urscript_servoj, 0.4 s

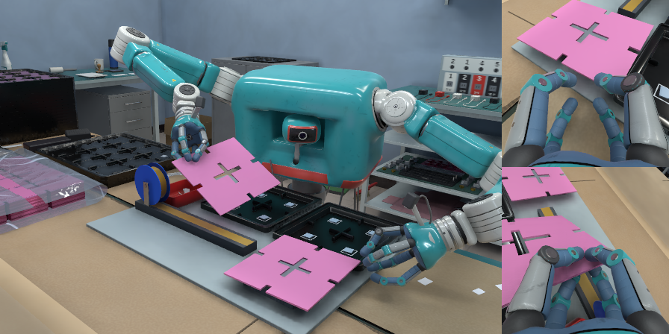R joints 114 67 -105 132 25 -36 -150, 499 -85 908, 67 57 -49, 42 -82 -38, 8, tips 0 -11 122, 9 0 123, 0 10 123, -7 0 123. L joints 34 68 -20 82 126 -61 67, 555 364 804, 39 -79 -48, -49 -61 62, 32, tips 0 23 123, 22 0 123, 0 -23 123, -22 0 123. Torso joints 273. Base. Camera 1293 535 1219, -82 -48 -31, -51 86 2
servoj([1.9931, 1.1707, -1.8397, 2.3053, 0.4312, -0.6360, -2.6100]) # right
rq_move(239) # right
set_thumb([0.000, -0.011, 0.122]) # right
set_index([0.009, 0.000, 0.123]) # right
set_middle([0.000, 0.010, 0.123]) # right
set_ring([-0.007, 0.000, 0.123]) # right
servoj([0.5893, 1.1941, -0.3537, 1.4316, 2.1993, -1.0632, 1.1750]) # left
rq_move(190) # left
set_thumb([0.000, 0.023, 0.123]) # left
set_index([0.022, 0.000, 0.123]) # left
set_middle([0.000, -0.023, 0.123]) # left
set_ring([-0.022, 0.000, 0.123]) # left
set_torso([0.273])
set_base([0.000, 0.000, 0.0000])

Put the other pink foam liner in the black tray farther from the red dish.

servoj([1.9936, 1.1701, -1.8397, 2.3042, 0.4322, -0.6347, -2.6104]) # right
rq_move(255) # right
set_thumb([0.000, -0.010, 0.121]) # right
set_index([0.004, -0.001, 0.121]) # right
set_middle([0.000, 0.006, 0.121]) # right
set_ring([-0.002, -0.001, 0.120]) # right
servoj([0.6667, 1.1064, -0.4252, 1.3995, 2.1243, -1.0176, 1.2071]) # left
rq_move(192) # left
set_thumb([0.000, 0.021, 0.123]) # left
set_index([0.021, 0.000, 0.123]) # left
set_middle([0.000, -0.021, 0.123]) # left
set_ring([-0.021, 0.000, 0.123]) # left
set_base([0.000, 0.000, -0.0003])
